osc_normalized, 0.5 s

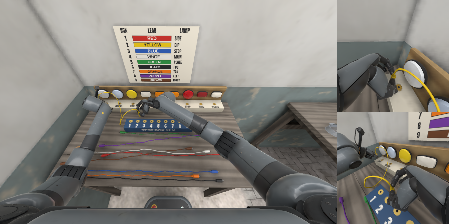R 584 181 95, -38 59 -71, 87 48 -7, 2, tips 19 33 108, 25 57 109, 6 46 63, -14 44 56. L 702 476 85, 69 -12 -71, -10 -99 7, 1, tips 17 -34 108, 25 -57 109, 6 -45 63, -14 -43 57. Base. Head 0 49. Camera 128 0 631, 66 0 -75, 0 -100 0

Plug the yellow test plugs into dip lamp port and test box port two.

[-0.130, 0.090, -0.066, 0.091, 0.019, 0.026, 1.00, 0.000, 0.000, 0.000, 0.000, 0.000, 0.000, 0.000, 0.000, 0.000, 0.000, 0.000, 0.000, 0.122, -0.090, -0.047, -0.025, -0.022, -0.014, 1.00, 0.000, 0.000, 0.000, 0.000, 0.000, 0.000, 0.000, 0.000, 0.000, 0.000, 0.000, 0.000, 0.000, 0.000, 0.000, 0.000, 0.000]
